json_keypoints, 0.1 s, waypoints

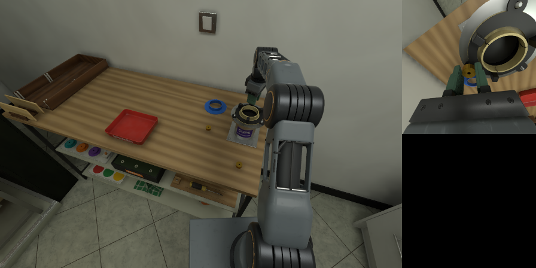R 629 -88 161, 1 0 -100, -78 63 -1, 25. Base. Head -2 50. Camera 17 164 661, 64 -2 -77, -4 -100 0
{"arm": {"points": [627.3, -88.1, 281.4, 646.6, -102.5, 161.7, 611.3, -74.1, 161.1]}, "base": [0.0, 0.0, 0.000], "head": [-0.035, 0.873]}

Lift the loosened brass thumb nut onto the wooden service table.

{"arm": {"points": [627.6, -87.0, 283.3, 647.7, -86.1, 163.6, 610.5, -88.7, 163.1]}, "base": [0.6, 0.0, 0.001], "head": [-0.032, 0.873]}
